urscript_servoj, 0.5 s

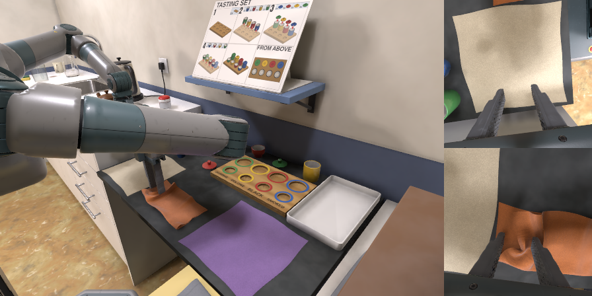R joints 71 16 -96 120 -111 94 104, 415 -15 801, 0 -8 -100, 1 -100 8, 50. L joints 104 43 -123 131 83 -66 -4, 451 210 878, -1 0 -100, -100 0 1, 50. Torso joints 703. Base. Camera 83 -745 1331, 59 67 -45, 73 -68 -4
servoj([1.2319, 0.2866, -1.6739, 2.0906, -1.9372, 1.6406, 1.8166]) # right
rq_move(155) # right
servoj([1.8108, 0.7515, -2.1403, 2.2804, 1.4426, -1.1517, -0.0664]) # left
rq_move(156) # left
set_torso([0.703])
set_base([0.000, 0.000, 0.0000])

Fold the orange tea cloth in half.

servoj([1.2267, 0.2627, -1.6875, 2.0657, -1.9419, 1.6531, 1.8209]) # right
set_base([0.000, 0.000, 0.0003])
